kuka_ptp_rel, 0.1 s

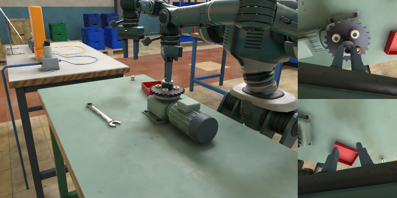R joints 112 60 -103 106 -78 93 -160, 439 -294 192, 0 0 -100, 42 -91 0, 44. L joints 103 3 -97 91 -78 83 -120, 397 -69 149, 1 0 -100, -44 -90 0, 18. Torso joints 405. Base. Camera 885 651 405, -46 -81 -37, -87 49 1

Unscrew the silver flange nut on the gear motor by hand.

R: PTP_REL {A1 -0.06, A2 0.02, A3 -0.03, A4 0.04, A5 -0.05, A6 -0.07, A7 0.02}
L: PTP_REL {A1 0.65, A2 -0.10, A3 -0.84, A4 -0.18, A5 0.88, A6 -0.78, A7 11.42}
L: GRIP(0.1)
